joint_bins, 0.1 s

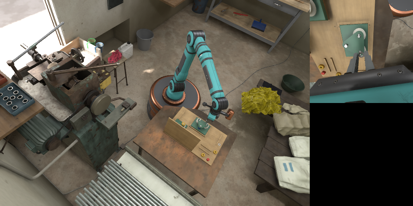R joints -50 -2 107 0 75 -50, 429 433 910, 0 0 -100, -99 -17 0, 18. Base. Camera 1303 383 2077, -52 -25 -82, -58 80 13

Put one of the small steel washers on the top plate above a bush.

130 126 131 128 127 126 33 128 128 128
